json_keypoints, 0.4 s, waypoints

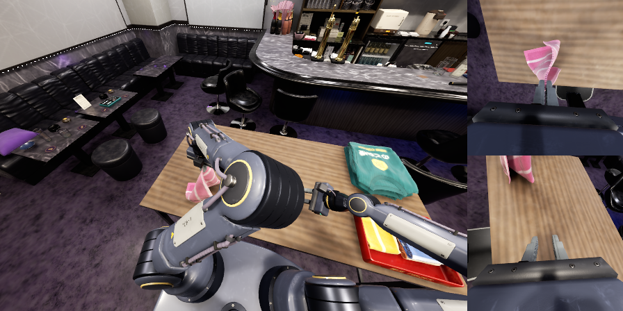R 403 -174 214, 36 61 -71, 93 -18 31, 29. L 385 235 288, 5 17 -98, -10 -98 -17, 3. Base. Camera 47 17 822, 63 16 -76, 25 -97 0
{"right": {"points": [360.2, -247.9, 298.4, 380.2, -169.9, 206.1, 425.9, -178.9, 221.4]}, "left": {"points": [379.3, 215.4, 406.1, 384.0, 224.2, 286.0, 386.3, 246.4, 289.8]}, "base": [0.0, 0.0, 0.000]}

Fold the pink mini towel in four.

{"right": {"points": [366.6, -261.4, 297.2, 382.2, -171.8, 215.2, 428.5, -181.8, 227.7]}, "left": {"points": [399.8, 182.7, 459.1, 402.3, 185.1, 338.7, 403.8, 205.3, 340.8]}}
